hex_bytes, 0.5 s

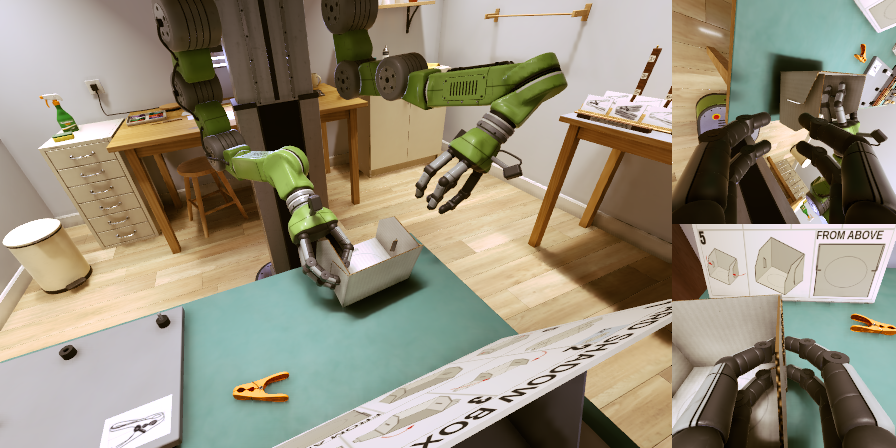R -28 400 411, 37 57 -73, -89 0 -45, 0, tips 18 -7 146, 18 6 146, -18 7 146, -18 -6 146. L 170 319 532, -61 79 -11, -63 -56 -53, 30, tips 18 23 147, 18 -23 146, -18 -23 147, -18 23 146. Base. Camera 467, -4 56 83, 100 7 0

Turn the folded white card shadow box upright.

75D7FD80C7FEABE7FEFFF800800800800800800800800800800800800800800800800800800C35800800800800800800800800800800800800800800800
